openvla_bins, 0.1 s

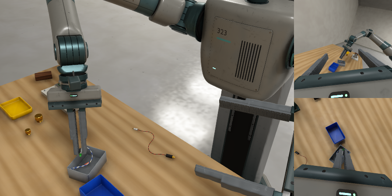R -177 135 778, 3 97 24, -99 6 -11, 9. L 118 64 507, -88 -20 42, 40 -80 45, 128. Camera 647, 0 -83 -56

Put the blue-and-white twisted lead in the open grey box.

129 130 136 128 121 123 1 128 128 128 128 128 128 255
